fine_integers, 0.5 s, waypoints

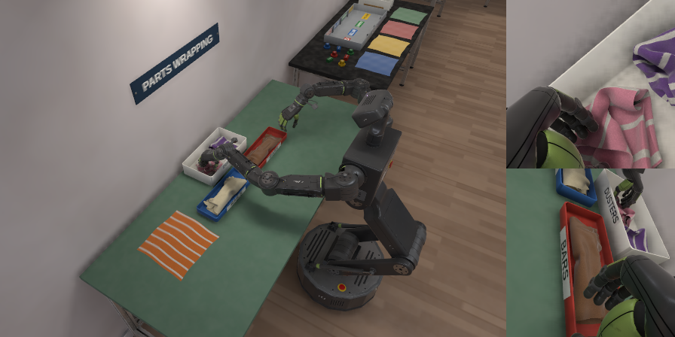R 495 -170 112, 1 0 -100, 51 86 1, 42, tips 15 18 124, 21 75 125, 4 75 125, -13 76 122, -28 78 109. L 748 227 34, 11 0 -99, -99 0 -11, 36, tips 15 -21 124, 21 -72 126, 4 -72 125, -12 -73 121, -27 -74 109. Base. Camera -154 1221 1407, 37 -58 -73, -85 -53 -1
49450,-16960,11221,8214,30255,63,4169,1500,1825,12441,2117,7495,12527,389,7493,12529,-1259,7563,12156,-2794,7751,10908,74757,22684,3434,-21611,21610,-1209,3615,1504,-2105,12449,2086,-7228,12551,373,-7212,12509,-1224,-7265,12123,-2735,-7434,10944,0,0,0

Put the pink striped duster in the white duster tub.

49459,-16899,11225,8213,30256,65,4200,1494,1836,12442,2093,7584,12537,388,7562,12589,-1289,7616,12147,-2788,7767,10907,74730,22621,2448,-21609,21603,-1207,3682,1513,-2110,12451,2135,-7214,12577,369,-7263,12517,-1262,-7201,12173,-2808,-7368,10926,2,-7,-2
